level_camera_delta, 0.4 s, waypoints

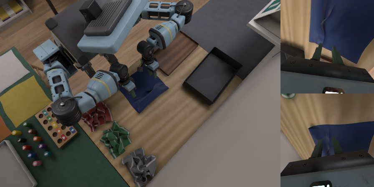R -51 930 320, 27 92 -28, -63 39 67, 32. L 79 932 446, 25 92 -29, -62 38 68, 32. Base. Camera 1004, 0 94 33, 100 0 0

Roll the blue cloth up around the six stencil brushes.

R446528582533500531500 L441527574534500530500
